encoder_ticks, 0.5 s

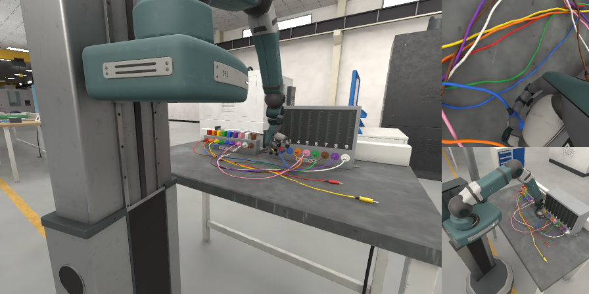R joints -78 64 83 16 -97, 214 578 58, 64 17 -75, -76 22 -61, 1, tips 18 35 106, 20 56 108, 7 45 62. Torso joints 820. Base. Camera 261 -334 260, -34 92 -20, 94 35 0
1156,2780,2996,2234,940,1,18,35,106,20,56,108,7,45,62,820,0,0,2048

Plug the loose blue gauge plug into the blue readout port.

1157,2885,2789,2342,910,0,18,44,102,21,47,102,7,44,63,820,0,0,2048
